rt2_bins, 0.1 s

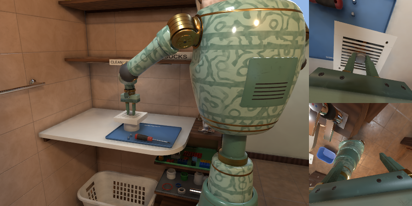R 239 -169 201, 0 0 -100, 21 -98 0, 110. L 502 401 109, 2 -2 -100, 54 84 0, 29. Base. Camera -780 511 514, 95 -19 -26, -20 -98 0

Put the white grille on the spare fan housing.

0 128 128 128 128 128 128 0 128 128 126 128 128 128 212 128 128 128
